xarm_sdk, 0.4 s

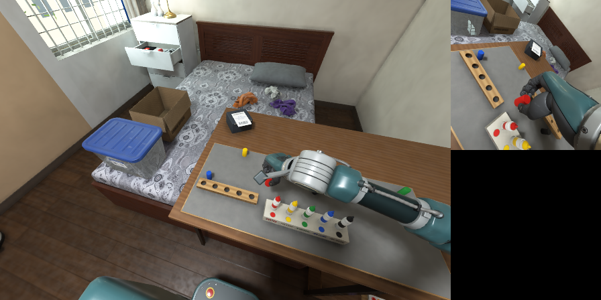R 459 -26 959, 1 0 -100, 89 46 1, 15, tips 15 31 124, 23 61 125, 6 60 125, -10 41 56, -22 42 51. Base. Camera 128 21 1445, 63 20 -75, 31 -95 0
arm.set_servo_cartesian([459.1, -26.1, 958.7, 179.2, 0.1, 117.4])
arm.set_gripper_position(131)
arm.move_thumb(15.5, 30.7, 124.1)
arm.move_index(23.3, 60.6, 125.1)
arm.move_middle(5.6, 60.5, 125.3)
arm.move_ring(-10.2, 41.3, 56.2)
arm.move_little(-21.7, 41.5, 51.0)
base.move(0.0, 0.0, 0.0)

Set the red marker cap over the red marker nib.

arm.set_servo_cartesian([423.9, -72.2, 966.9, 179.8, -0.2, 116.1])
arm.set_gripper_position(1)
arm.move_thumb(16.5, 46.1, 119.1)
arm.move_index(22.0, 52.7, 122.4)
arm.move_middle(5.4, 51.8, 121.6)
arm.move_ring(-10.1, 43.2, 55.4)
arm.move_little(-21.3, 41.5, 50.8)
base.move(0.0, 0.1, 0.0)
